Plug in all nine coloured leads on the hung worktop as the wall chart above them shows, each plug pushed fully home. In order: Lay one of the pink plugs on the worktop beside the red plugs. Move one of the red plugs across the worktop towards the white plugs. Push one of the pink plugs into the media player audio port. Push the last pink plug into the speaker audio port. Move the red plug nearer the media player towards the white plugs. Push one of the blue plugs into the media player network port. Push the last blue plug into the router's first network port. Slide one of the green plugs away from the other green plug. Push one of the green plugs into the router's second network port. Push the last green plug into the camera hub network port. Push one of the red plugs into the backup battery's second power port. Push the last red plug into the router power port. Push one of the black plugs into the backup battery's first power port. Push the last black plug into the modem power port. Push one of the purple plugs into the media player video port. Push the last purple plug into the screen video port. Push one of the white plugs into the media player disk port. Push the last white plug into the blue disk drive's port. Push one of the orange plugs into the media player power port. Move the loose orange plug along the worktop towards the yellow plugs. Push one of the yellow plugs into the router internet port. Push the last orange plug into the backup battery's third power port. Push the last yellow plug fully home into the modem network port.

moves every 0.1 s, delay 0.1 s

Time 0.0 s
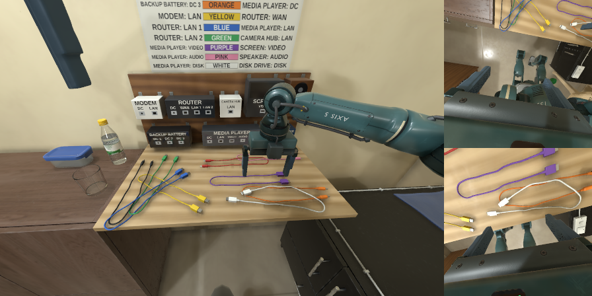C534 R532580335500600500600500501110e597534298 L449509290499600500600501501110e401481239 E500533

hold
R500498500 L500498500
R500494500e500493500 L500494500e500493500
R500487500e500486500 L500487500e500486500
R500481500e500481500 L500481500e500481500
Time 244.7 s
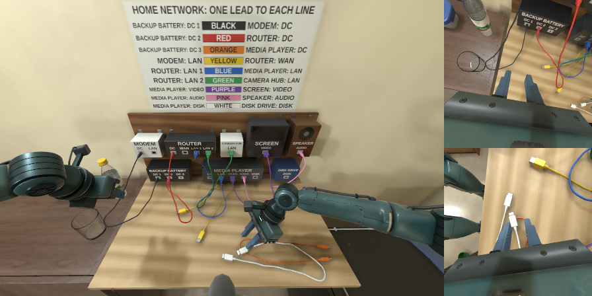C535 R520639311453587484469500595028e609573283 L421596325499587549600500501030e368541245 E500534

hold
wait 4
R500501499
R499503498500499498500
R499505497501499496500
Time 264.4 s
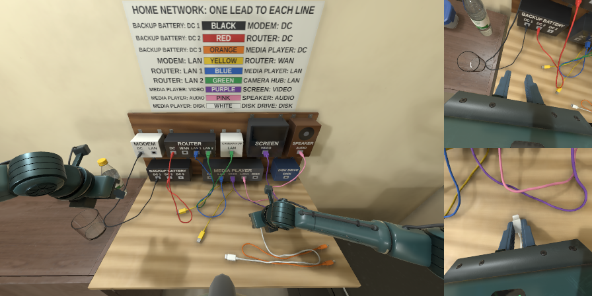C535 R535646336486587548596500527015e608581279 L421596325499587549600500501030e368541245 E500534

R500500499500500500512
hold
R500500500
hold
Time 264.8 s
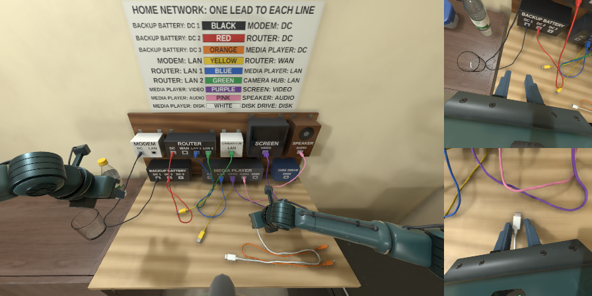C535 R535646336486587548596500527027e608581278 L421596325499587549600500501030e368541245 E500534

R500497500
R500492500
R500486499
R500479497
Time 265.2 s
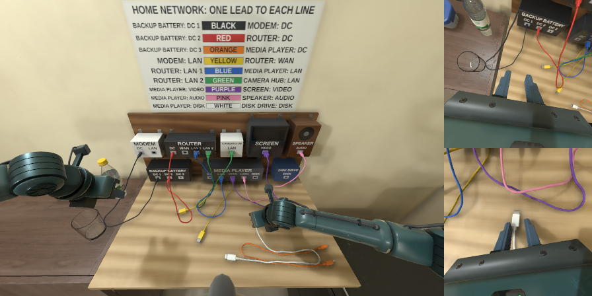C535 R535644336486587548596500527027e609580279 L421596325499587549600500501030e368541245 E500534

R499482494
R499494492
R499503493
R500503496
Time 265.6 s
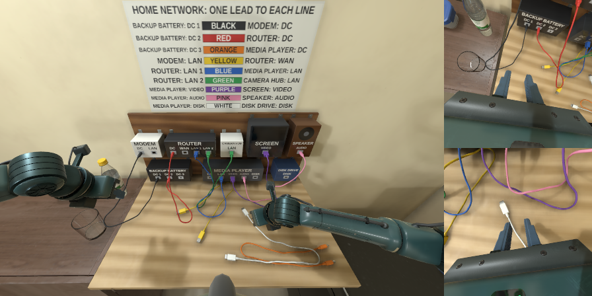C535 R535639334486587548596500527027e610579278 L421596325499587549600500501030e368541245 E500534

hold
hold
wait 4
R497500503500499500503
R494500506500498500500e495497507
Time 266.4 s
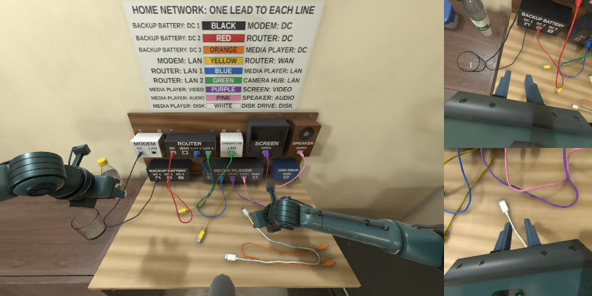C535 R535640333486587548596500527027e610579278 L421596325499587549600500501030e368541245 E500534

R489500512500496500500
R484500517500494500500
R482500519500494500500
R482500518500494500500
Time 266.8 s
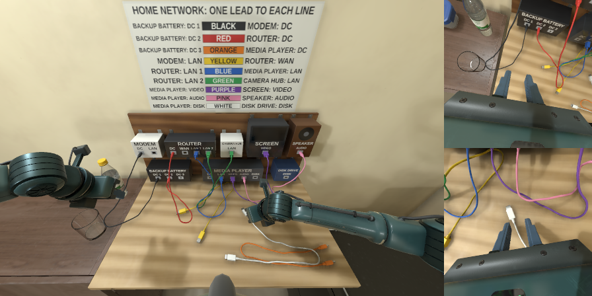C535 R529640339483587547594500534030e607579282 L421597325499587549600500501030e368541245 E500534

R487499514500495500500
R492500508500497500500
R497500504
hold
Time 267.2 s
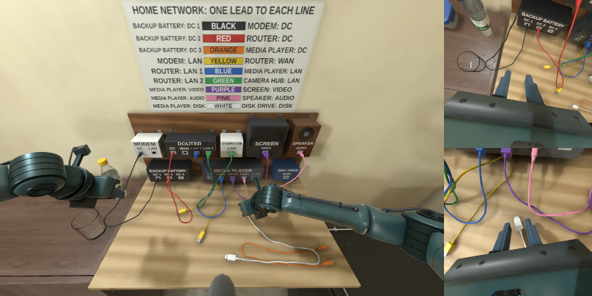C535 R525640344481587546592500539030e602579286 L421597325499587549600500501030e368541245 E500534

hold
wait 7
R500500499
hold
hold
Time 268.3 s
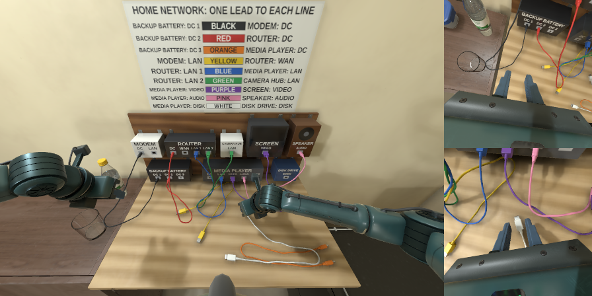C535 R524640344481587546592500539030e602579286 L421597325499587549600500501030e368541245 E500534

hold
R500502499500496500497
R500505498500494500500
R500510499500495500500
R500514499
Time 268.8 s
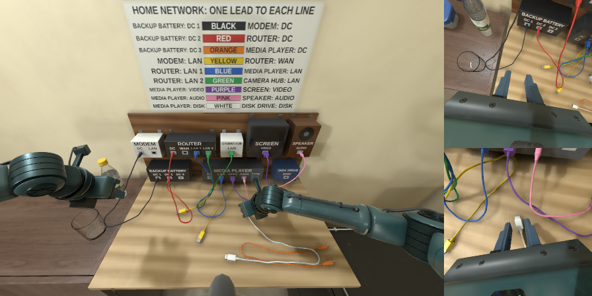C535 R524641343479587545590500543027e602579286 L421597325499587549600500501030e368541245 E500534

R500514500
R500512500
R500509500
R500506500
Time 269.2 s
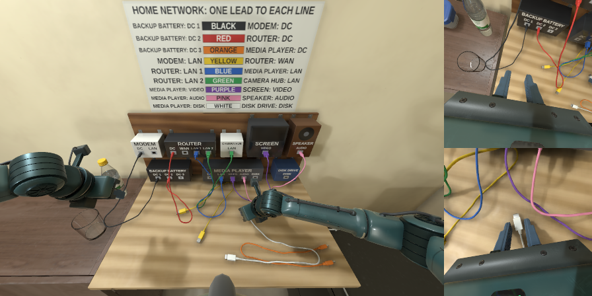C535 R525646343478587544589500545027e601581285 L421597325499587549600500501030e368541245 E500534

R500503500
hold
hold
R500503500500500500473
hold
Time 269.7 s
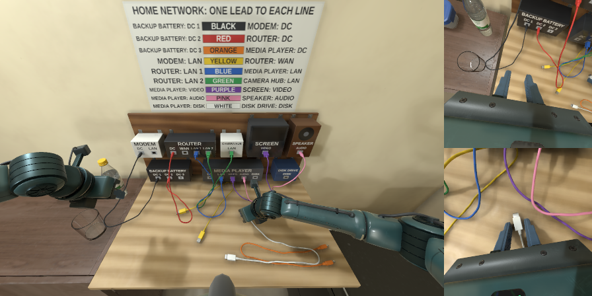C535 R524648343478587545589500545027e601581285 L421597325499587549600500501030e368541246 E500534

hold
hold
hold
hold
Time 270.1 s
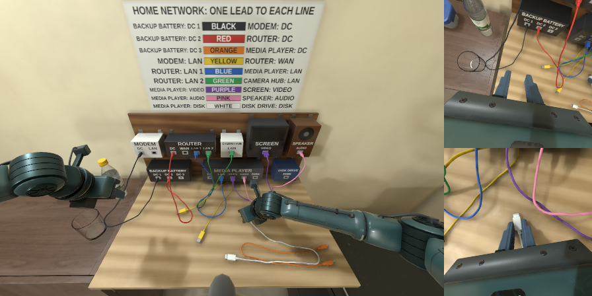C535 R524648343477586545589500545015e601582285 L421597325499587549600500501030e368541246 E500534

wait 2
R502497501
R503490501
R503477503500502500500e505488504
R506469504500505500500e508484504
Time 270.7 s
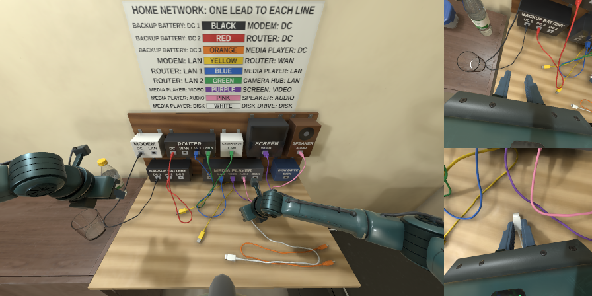C535 R525645343478587545589500545015e602581285 L421597324499587549600500501030e368541245 E500534

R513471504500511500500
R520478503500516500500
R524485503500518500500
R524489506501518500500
